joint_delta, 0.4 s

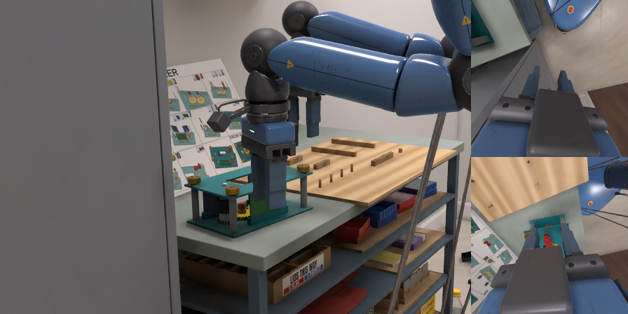R joints -13 -3 112 -1 -109 119, 401 -143 157, 0 -1 -100, -96 28 0, 45. L joints 0 -23 124 0 -100 -126, 289 216 128, 0 0 -100, -81 59 0, 39. Torso joints 833. Base. Camera -204 1116 451, 51 -83 -24, -86 -51 -4

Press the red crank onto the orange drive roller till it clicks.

done
